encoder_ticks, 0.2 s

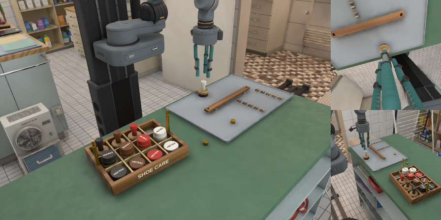R joints -72 63 21 130 -9 35 -27, 383 195 122, -1 0 -100, 47 -88 0, 38. Torso joints 821. Base. Camera 1102 -609 602, -66 53 -53, 65 76 -5
1224,2764,2289,3522,1943,2441,1737,38,821,0,0,2048

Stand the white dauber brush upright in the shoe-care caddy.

1223,2770,2309,3531,1963,2401,1735,38,821,0,0,2048
